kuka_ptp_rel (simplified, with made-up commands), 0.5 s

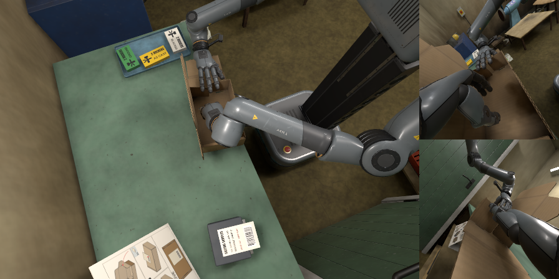R joints 18 24 -6 58 106 -78 -102, 526 -165 799, 14 64 -76, 15 74 65, 28, tips 58 103 74, 33 143 97, 6 153 102, -22 144 97. L joints 43 28 -48 79 77 -65 -49, 573 18 873, -1 0 -100, -3 100 0, 50, tips 17 -14 123, 27 -80 125, 6 -80 124, -16 -81 121. Torso joints 743. Base. Camera 698 296 1657, -10 -28 -96, -93 36 -1

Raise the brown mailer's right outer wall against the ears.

R: PTP_REL {A1 -3.03, A2 1.52, A3 0.14, A4 7.72, A5 -0.14, A6 1.02, A7 4.79}
R: GRIP(24.7)
L: PTP_REL {A1 -0.84, A2 -4.59, A3 -1.38, A4 -9.62, A5 0.21, A6 3.99, A7 -6.81}
L: GRIP(50.0)
